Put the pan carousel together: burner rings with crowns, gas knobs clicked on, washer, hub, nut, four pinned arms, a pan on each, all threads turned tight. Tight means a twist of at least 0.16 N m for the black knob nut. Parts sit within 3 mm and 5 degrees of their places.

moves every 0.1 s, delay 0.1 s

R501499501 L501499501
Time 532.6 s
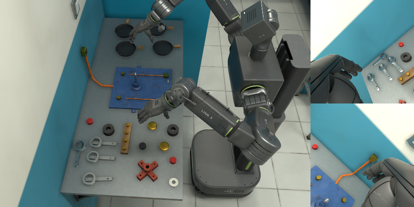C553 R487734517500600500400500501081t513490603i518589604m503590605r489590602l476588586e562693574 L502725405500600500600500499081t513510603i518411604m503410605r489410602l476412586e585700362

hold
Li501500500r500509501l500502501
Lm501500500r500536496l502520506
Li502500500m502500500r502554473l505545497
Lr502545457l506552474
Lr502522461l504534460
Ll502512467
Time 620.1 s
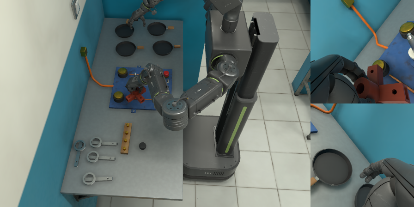C553 R475789613500600500402500479068t513499605i520580605m505580605r492534555l482533550e567725638 L478781484500600499595500469027t512480604i520441605m505441605r492465548l481465543e520719405

L491484560e467491554
L491485558e472493555
L493487550e479495548
L495490539e486496538
L498494523e493497521
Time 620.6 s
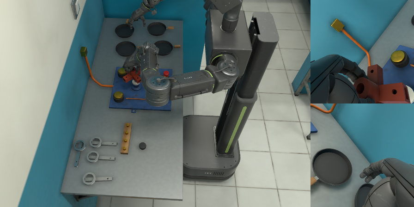C553 R475789614500600500402500479068t513499605i520580605m505580605r492534555l482533550e567725638 L473775511500600499595500469027t512480604i520441605m505441605r492465548l481465543e505715429

hold
hold
hold
hold
hold
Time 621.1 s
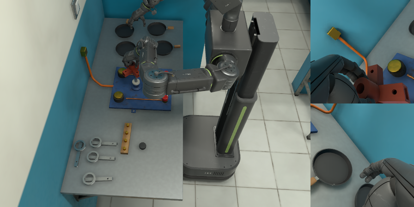C553 R475789613500600500402500479068t513499605i520580605m505580605r492534555l482533550e568725638 L472774517500600500595500469027t512480604i520441605m505441605r492465548l481465543e503715435

hold
Lt504471489r500499499
L501498498
hold
hold
hold
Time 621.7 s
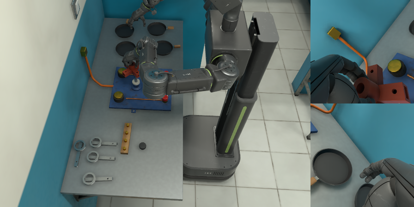C553 R475789614500600500402500479068t513499605i520580605m505580605r492534555l482533550e568725638 L472774517500600500595500469027t513480604i520441605m505441605r492464547l481465543e503715435

L508506500501499500500
L513513500
L513517500500498500500
L508515499500499500500
L504513499
L502512499
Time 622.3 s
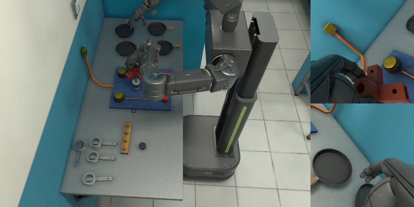C553 R475789614500600500402500479068t513499605i520580605m505580605r492534555l482533550e568725638 L476779517500600500596500470027t513480604i520441605m505441605r492464547l481465543e503718435

L502515499
L502519499
L501521499e498510504
L501522499
L501521499
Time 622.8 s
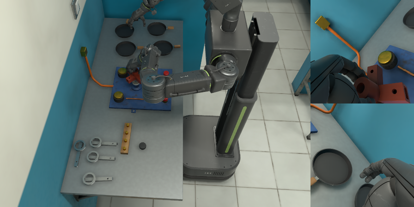C553 R475789614500600500402500479068t513499605i520580605m505580605r492534555l482533550e568725638 L476788517500600500595500470027t513480604i520441605m505441605r492464547l481465543e502723436

L502519499
L501512499
hold
L501500499
hold
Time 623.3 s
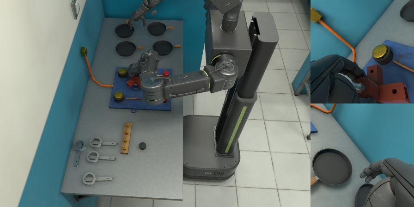C553 R475789614500600500402500479068t513499605i520580605m505580605r492534555l482533550e567725638 L476795517500600500595500470027t513480604i520441605m505441605r492464547l481465543e502727437

hold
L501500499t501485496i499508498m500507498
Lt499500500i500501500m500501500
Lt500501500i500499500m500499500
Lt500501500i500498500m500498500
Lt500501500i500498500m500498500
Lt500502500i500497500m500497500
Lt500509500i500492500m500491500r500501503l501502502
Lt500510500i499491500m500490500l500501502
Lt500508500i499494500m500494500r500502506l500502505
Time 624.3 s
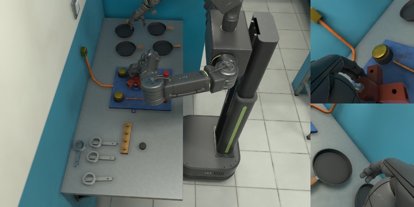C553 R475789614500600500402500479068t513499605i520580605m505580605r492534555l482533550e567725638 L476795517500600500595500470041t513487605i521434605m505433605r492464548l482466544e502727437

Lt500503500r500500504l500500503
Lr500500503l500500502
Lr500500502l500500501
L501492499l500500501
L501478498r500501502l501501503
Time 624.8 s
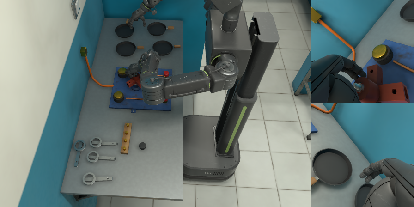C553 R475789614500600500402500479068t513499605i520580605m505580605r492534555l482533550e567725638 L476795517500600500595500470050t513492605i520430605m505429605r492465553l481467547e502727437

L502471491500499500500
L504475479500498500500l500500501e507484480
L505487463500497500500e512489468
L507500449500496500500e518497457
L508509440500496500500l501500501e524502450
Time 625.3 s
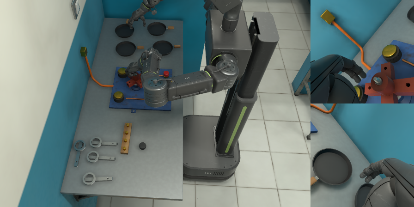C553 R475789614500600500402500479068t513499605i520580605m505580605r492534555l482533550e567725638 L477787509500600500596500473050t513492605i520430605m505429605r492466555l482467549e504722430

L509512436500495499500e530504446
L509513435500495499500e535505447
L509513435500495499500
L509513435499495500500
L509513435499495500500
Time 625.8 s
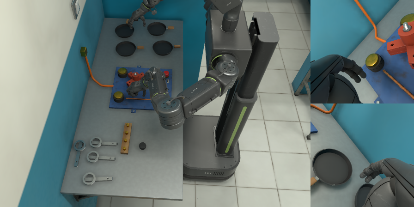C553 R475789614500600500402500479068t513499605i520580605m505580605r492534555l482533550e567725638 L480792480500600501598500480050t513492605i520430605m505429605r492466555l483467550e518724407

L509513435499495500500
L508513435500495500500e554506463
L508513435500495500500e555505469
L508513435500495500500e556505474
L509513435499495500500
